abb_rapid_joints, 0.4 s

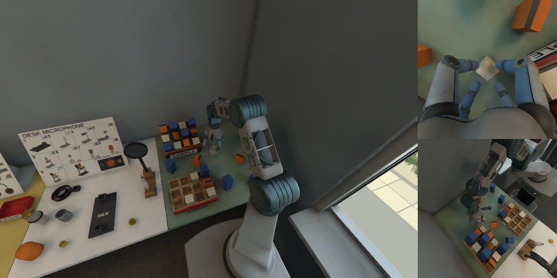R joints 44 -50 43 87 -1 50 -10, 625 -60 67, 0 1 -100, 96 29 0, 54, tips 0 -36 157, 36 0 158, 0 36 157, -36 0 157. Torso joints 587. Base. Camera 18 141 780, 67 -19 -72, -27 -96 0
MoveAbsJ [43.5,-50.2,43.2,86.8,-0.6,50.2,-10.0], vmax, fine, tool0;
g_MoveTo 53.7;
Set_thumb [0.0,-36.3,156.9];
Set_index [36.1,0.0,157.5];
Set_middle [0.0,36.4,157.0];
Set_ring [-35.8,0.0,157.1];
Set_torso [586.6];
Set_base [0.0,0.0,0.0];

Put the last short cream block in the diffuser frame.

MoveAbsJ [43.3,-50.3,44.4,87.0,0.2,48.8,-10.7], vmax, fine, tool0;
g_MoveTo 52.2;
Set_thumb [0.0,-33.9,157.4];
Set_index [33.1,0.0,157.5];
Set_middle [0.0,33.9,157.5];
Set_ring [-33.3,0.0,157.6];
Set_base [0.1,0.0,0.0];
